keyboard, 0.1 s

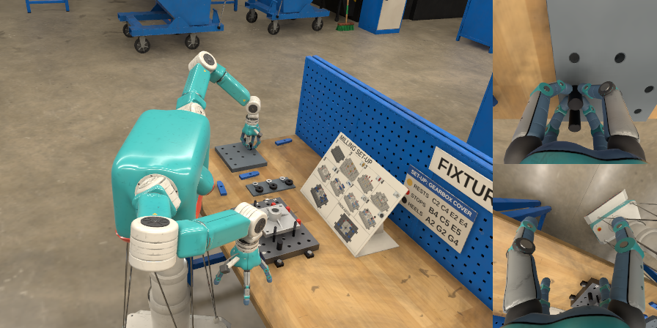R 49 913 866, -1 100 0, -12 0 99, 126, tips 0 -73 123, 72 0 123, 0 72 123, -72 0 123. L 83 1041 1834, 0 100 0, -35 0 -94, 15, tips 0 15 121, 14 0 121, 0 -14 121, -14 0 121. Base. Camera 1079, 3 53 85, 100 -6 0

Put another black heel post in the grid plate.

L> r4 x15
